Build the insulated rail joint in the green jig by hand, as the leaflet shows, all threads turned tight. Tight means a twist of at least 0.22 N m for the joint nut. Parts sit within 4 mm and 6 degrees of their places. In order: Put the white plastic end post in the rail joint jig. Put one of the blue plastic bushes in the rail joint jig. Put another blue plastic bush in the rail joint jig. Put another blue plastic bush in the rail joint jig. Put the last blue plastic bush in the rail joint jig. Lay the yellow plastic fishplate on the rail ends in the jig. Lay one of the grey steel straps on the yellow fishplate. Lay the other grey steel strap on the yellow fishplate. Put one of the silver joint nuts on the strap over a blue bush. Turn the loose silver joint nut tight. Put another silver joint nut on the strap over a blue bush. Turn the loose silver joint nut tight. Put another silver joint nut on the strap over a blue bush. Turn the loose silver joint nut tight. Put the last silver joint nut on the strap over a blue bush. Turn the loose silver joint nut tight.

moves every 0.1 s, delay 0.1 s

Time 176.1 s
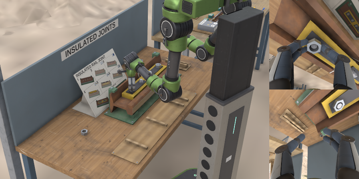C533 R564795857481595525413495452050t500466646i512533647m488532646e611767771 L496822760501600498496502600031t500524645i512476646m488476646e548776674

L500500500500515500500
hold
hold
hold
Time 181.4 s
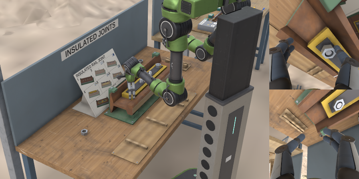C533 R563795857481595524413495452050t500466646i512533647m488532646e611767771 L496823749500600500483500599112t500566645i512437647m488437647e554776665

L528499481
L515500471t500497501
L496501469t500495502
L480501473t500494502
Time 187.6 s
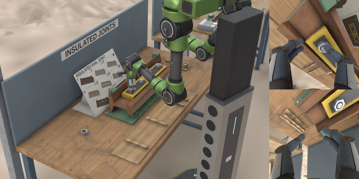C533 R563795857481595524413495452050t500466646i512533647m488532646e611767771 L495818752500600500473501596053t500535646i512464647m488465647e553776667

L503504519t500491498i500508499m500508499
L501509509t500504500i500501500m500501500
L501513501
L501514499t500505501i500498500
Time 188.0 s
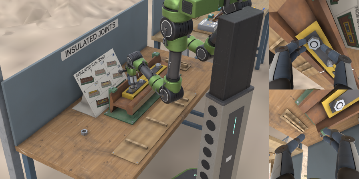C533 R564795857481595524413495452050t500466646i512533647m488532646e611767771 L496820760500600500467500594038t500527644i512471646m488472646e549776671

L501511499
L501508499
L500505499
L500502499
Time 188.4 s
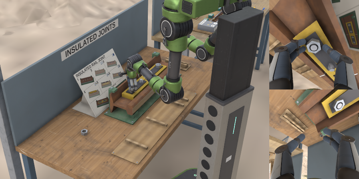C533 R564795857481595524413495452050t500466646i512533647m488532646e611767771 L496824759500600500467500594045t500532645i512469646m488470646e550776671

hold
Lt500496500i500504500m500504500
Lt500495500i500505500
Lt500495500m500505500
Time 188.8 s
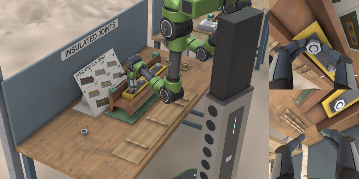C533 R564795857481595524413495452050t500466646i512533647m488532646e611767771 L496825759500600500467500594042t500530645i512471646m488471646e550776671

Lt500495500i500505500m500504500
Lt500495500i500505500m500504500
Lt500501500i500505500m500504500
Lt500501500i500505500m500501500
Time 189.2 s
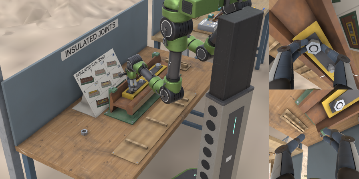C533 R564795857481595524413495452050t500466646i512533647m488532646e611767771 L496825759500600500467500594032t500525646i512477646m488476646e550776671

Lt500499500i500499500
Lt500482494i500512496m500512496
Lt500467485i500523491m500524491
Lt500468484i500524490m500524490
Lt500466483i500526489m500528489
Lt500463480i500528487m500531487
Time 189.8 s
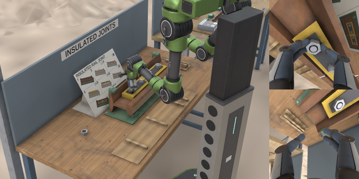C533 R563795857481595524413495452050t500466646i512533647m488532646e611767771 L496825760500600500467500594027t500523644i512480646m488477646e550776671

Lt500460476i500531484m500534484
Li500531485
hold
L502498499500501500500
L502498499500510500500
L502498499500519500500
L501498499501526500500
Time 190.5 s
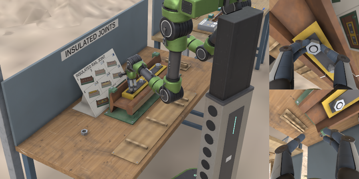C533 R563795857481595524413495452050t500466646i512533647m488532646e611767771 L496825760501600500470500595026t500522644i512481645m488478646e550776671

L501498499501529500500
L502498499501530501500
L501498499501529501500
L501498498501527500500
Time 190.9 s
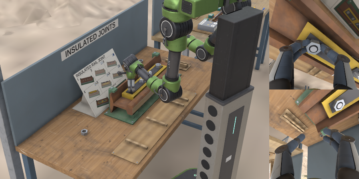C533 R564795857481595524413495452050t500466646i512533647m488532646e611767771 L496825760500600500503500600026t500522644i512481645m488478646e548776673

L501498498500524500500
L501498498500523500500
L501498498500522500500
L501498498501522500500
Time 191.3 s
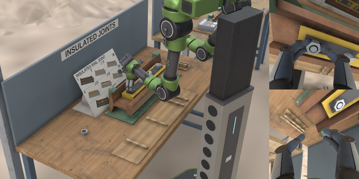C533 R564795857481595524413495452050t500466646i512533647m488532646e611767771 L496825760500600500533500594026t500523644i512481645m488478646e545776676

L501498498501522500500
L501498497500522500500
L500498497500522499500
L500498497500523499500
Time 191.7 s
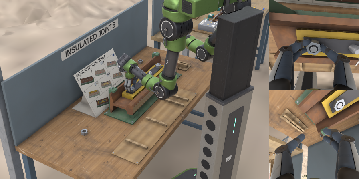C533 R564795857481595524413495452050t500466646i512533647m488532646e611767771 L496825760500600500557500582026t500523644i512481645m488478646e542775679

L500498497500523500500
L500498497500523500500
L500498497500522500500
L500498496500516500500
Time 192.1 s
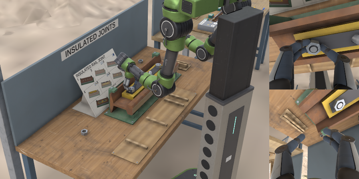C533 R564795858481595524413495452050t500466646i512533647m488532646e611767771 L496825760500600500576500565026t500523644i512482645m488478646e539775683

L500498496500510500500
Li500528486
hold
hold
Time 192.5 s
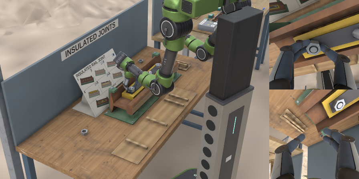C533 R564795858481595524413495452050t500466646i512533647m488532646e611767771 L496825761500600500583500556026t500523644i512482645m488478646e538774684

Lt500478491i500515494m500518494
Lt500499500i500501500m500501500
Lt500501500i500499500m500499500
Lt500502500i500497500m500497500
Lt500501499i500496500m500496500
Lt500505499i500488500m500492500
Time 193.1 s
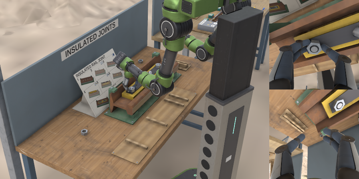C533 R564795857481595524413495452050t500466646i512533647m488532646e611767771 L496825760500600500584500555032t500528645i512481646m488476646e538774685

Lt500507500i500487500
Lt500507501i500490501
Lt500503501m500497501
Lt500500501m500498500
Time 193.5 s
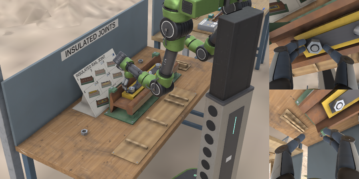C533 R564795857481595524413495452050t500466646i512533647m488532646e611767771 L496825759500600500584500554049t500535645i512469646m488469646e538774685

L501493499t500501500i500498500m500497500
L501481499t500501500
L497467501502497501500
L489455503504493502500i500499500
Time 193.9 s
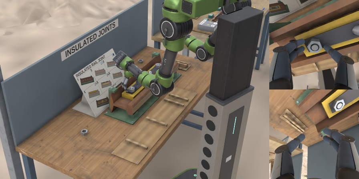C533 R564795857481595524413495452050t500466646i512533647m488532646e611767771 L496823759500600500584500554053t500536646i512466647m488466646e538774685

L479453501504487502500
L470459495504482502500
L463470489503479501500
L460480483502477501500
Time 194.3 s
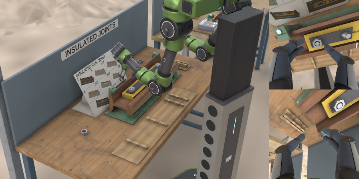C533 R564795857481595524413495452050t500466646i512533647m488532646e611767771 L489807760497600504576499565054t500536646i512465647m488465646e535774686

L459489479501477500500
L459495476501477500500
L459500474500477500500
L459504471500477499500
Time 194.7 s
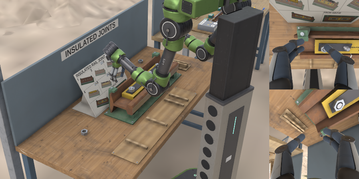C533 R563795857481595524413495452050t500466646i512533647m488532646e611767771 L475802753496600505555498584054t500536646i512465647m488465646e532773685

L460507469500477499500
L460510466500477499500
L461513463500477499500
L461515461500477499500
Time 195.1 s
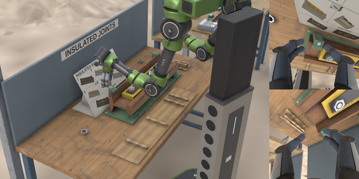C533 R563795857481595524413495452050t500466646i512533647m488532646e611767771 L460804743497600504528497596054t500536646i512465647m488465646e529773682

L463517458500477499500
L464519456499477499500
L466523453499477499500
L468526451499477500500
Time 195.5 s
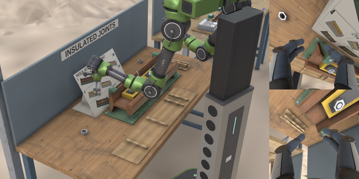C533 R563795857481595524413495452050t500466646i512533647m488532646e611767771 L445811728498600504500496600054t500536646i512465647m488465646e526773679

L471529449499478500500
L474531447499479499500
L478534447499480499500
L481538449499480499500
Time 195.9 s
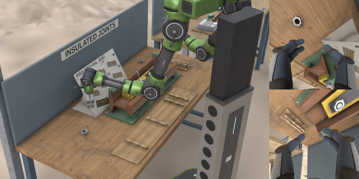C533 R563795857481595524413495452050t500466646i512533647m488532646e611767771 L434821710499600502472498596054t500536646i512465647m488465646e524772675

L486541454498483500500
L491543462498486500500
L495540473499491500500
L499533486499495500500
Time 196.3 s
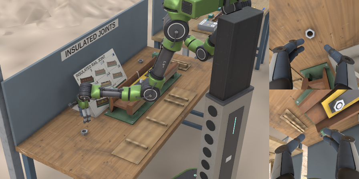C533 R563795857481595525413495452050t500466646i512533647m488532646e611767771 L428836693500600501452499588054t500536646i512465647m488465646e523772672

L500522494
L501511499
hold
hold
